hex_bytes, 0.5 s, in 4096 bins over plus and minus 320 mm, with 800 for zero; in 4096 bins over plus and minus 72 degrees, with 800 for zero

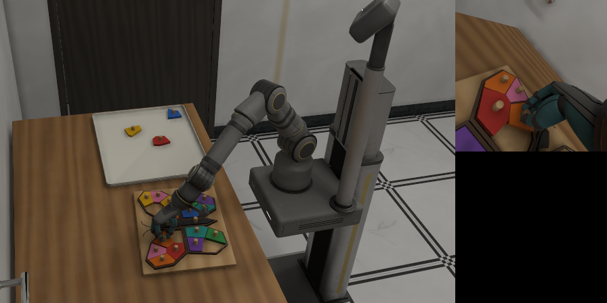R -107 1215 1240, -1 100 -1, -95 -1 -31, 5, tips 12 29 104, 20 46 106, 5 46 105. Base. Camera 2053, 4 59 81, 100 -6 0

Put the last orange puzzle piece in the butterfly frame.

8058037F7800800800E447F87C58118088298087FD824808800800800
